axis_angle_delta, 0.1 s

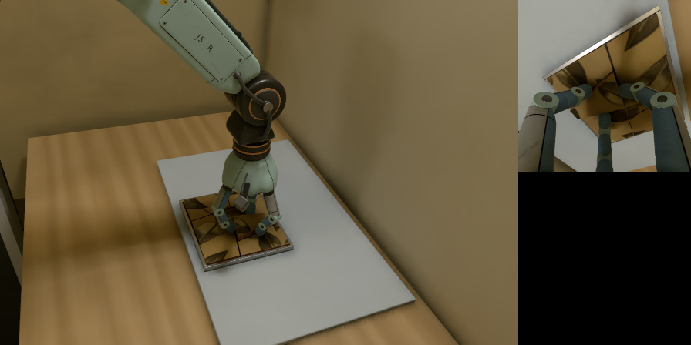R 503 -23 39, 1 0 -100, -42 91 0, 43, tips 0 -28 147, 26 15 146, -26 15 147. Base. Camera 218 -543 580, 40 70 -59, 88 -46 6

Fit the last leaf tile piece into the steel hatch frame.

position: 0.0 0.0 0.0; gripper: 2.8; thumb: 0.0 0.9 -0.3; index: -0.4 -0.4 -0.1; middle: 1.0 -0.8 -0.4
